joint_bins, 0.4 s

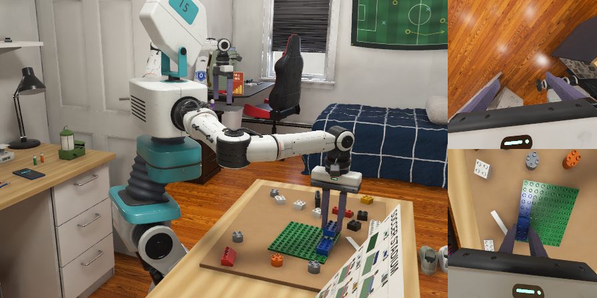R joints 107 101 -105 94 -93 92 -41, 308 -603 66, 0 0 -100, -57 82 0, 30. L joints -34 132 38 79 124 -92 15, 477 401 267, 0 0 -100, 0 -100 0, 128. Torso joints 309. Base. Camera -487 -1432 610, 45 85 -28, 88 -47 1

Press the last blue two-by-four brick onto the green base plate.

126 127 126 127 128 124 129 1 128 128 128 128 128 128 128 255 128 128 128 128
